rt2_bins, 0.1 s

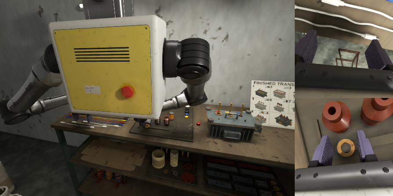R 373 2 46, 67 -10 -73, -14 -99 0, 47. L 311 441 61, 0 0 -100, 0 -100 0, 94. Base. Camera -451 -207 573, 90 22 -38, 22 -97 -4

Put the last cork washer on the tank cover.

0 128 128 126 128 128 128 127 128 128 128 128 128 128 0 128 128 128
